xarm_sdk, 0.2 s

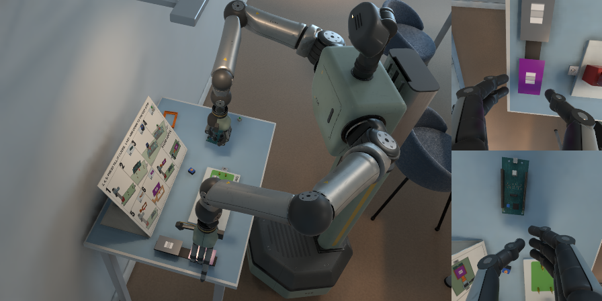R 453 -157 843, -1 -1 -100, -95 32 1, 6, tips 0 -12 145, 23 12 147, 0 11 147, -23 11 147. L 552 317 846, 2 5 -100, -37 -93 -6, 62, tips 0 41 145, 23 -39 147, 0 -39 147, -23 -103 129. Base. Camera 641 858 2037, -14 -62 -78, -99 13 7
right.set_servo_cartesian([453.0, -157.2, 842.5, 179.7, -0.8, -108.9])
right.set_gripper_position(38)
right.move_thumb(0.0, -12.0, 145.0)
right.move_index(23.0, 11.6, 146.9)
right.move_middle(0.0, 11.4, 146.6)
right.move_ring(-23.0, 11.3, 146.6)
left.set_servo_cartesian([551.7, 317.3, 846.1, -176.8, 0.0, -21.8])
left.set_gripper_position(415)
left.move_thumb(0.0, 40.6, 145.3)
left.move_index(23.0, -38.6, 146.5)
left.move_middle(0.0, -38.6, 146.5)
left.move_ring(-23.0, -103.1, 128.7)
base.move(0.0, 0.0, 0.0)

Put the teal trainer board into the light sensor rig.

right.set_servo_cartesian([449.8, -188.0, 834.7, 179.9, -0.5, -112.4])
right.set_gripper_position(182)
right.move_thumb(0.0, -24.6, 145.0)
right.move_index(23.0, 23.1, 146.9)
right.move_middle(0.0, 23.0, 146.6)
right.move_ring(-23.0, 22.9, 146.6)
left.set_servo_cartesian([551.8, 317.1, 846.2, -176.7, 0.0, -21.8])
left.set_gripper_position(414)
left.move_thumb(0.0, 40.9, 145.2)
left.move_index(23.0, -39.1, 146.2)
left.move_middle(0.0, -39.1, 146.2)
left.move_ring(-23.0, -102.5, 128.8)
base.move(0.0, 0.1, 0.0)
